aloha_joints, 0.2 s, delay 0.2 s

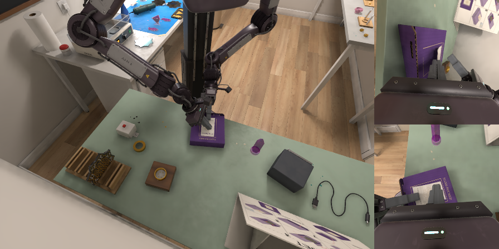R joints 16 54 -68 104 -18 -20 -140, 372 -100 88, 33 49 -80, 83 -55 0, 0. L joints -7 12 -78 77 52 -8 -71, 311 -76 67, 82 -33 -46, 43 -17 89, 0. Torso joints 926. Base. Camera 783 -311 757, -55 15 -82, 28 96 -1
[-0.129, 0.209, -1.364, 1.350, 0.899, -0.145, -1.233, 0.00, 0.285, 0.935, -1.186, 1.822, -0.307, -0.356, -2.442, 0.00, 0.926, 0.000, 0.000, 0.000]

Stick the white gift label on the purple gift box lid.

[-0.128, 0.208, -1.363, 1.347, 0.898, -0.145, -1.231, 0.13, 0.284, 0.912, -1.193, 1.788, -0.296, -0.347, -2.457, 0.00, 0.926, 0.000, 0.000, 0.000]
